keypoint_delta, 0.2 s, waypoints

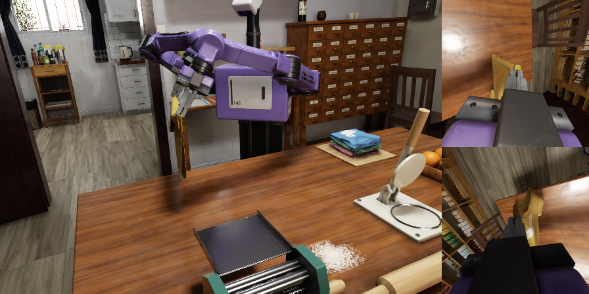R -180 213 1136, -49 87 -10, 85 50 17, 4. L -124 214 858, -45 84 -32, -87 -49 -5, 4. Base. Camera 531, -2 35 93, 100 5 0

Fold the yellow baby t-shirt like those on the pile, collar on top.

R499500501505502500497498499 L499500501505502499497497499 B500500549
